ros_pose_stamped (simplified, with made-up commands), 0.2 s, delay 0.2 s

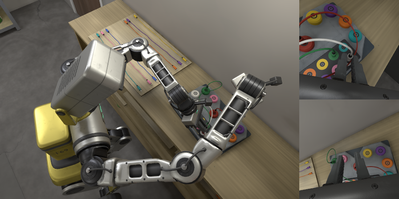R 635 -149 241, 45 30 -84, 14 -95 -26, 24. L 491 -169 83, 43 -48 -77, -68 -73 7, 11. Base. Camera 157 -435 928, 17 48 -86, 94 -35 -1
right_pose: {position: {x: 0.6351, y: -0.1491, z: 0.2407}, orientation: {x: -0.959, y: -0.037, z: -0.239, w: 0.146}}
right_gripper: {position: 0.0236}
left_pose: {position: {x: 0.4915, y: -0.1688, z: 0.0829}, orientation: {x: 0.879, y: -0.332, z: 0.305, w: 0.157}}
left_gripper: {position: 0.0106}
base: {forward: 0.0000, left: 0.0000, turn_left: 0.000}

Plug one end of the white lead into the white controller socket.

right_pose: {position: {x: 0.6351, y: -0.1491, z: 0.2408}, orientation: {x: -0.959, y: -0.037, z: -0.239, w: 0.146}}
left_pose: {position: {x: 0.4920, y: -0.1690, z: 0.0740}, orientation: {x: 0.886, y: -0.327, z: 0.284, w: 0.168}}
left_gripper: {position: 0.0000}
base: {forward: 0.0001, left: 0.0000, turn_left: 0.000}
